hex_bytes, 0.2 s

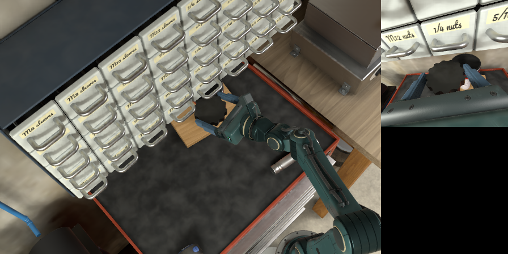R -21 1032 535, -74 38 56, 61 0 80, 89. Camera 1277, -7 90 42, 100 7 0

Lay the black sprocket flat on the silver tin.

840985955719802854476
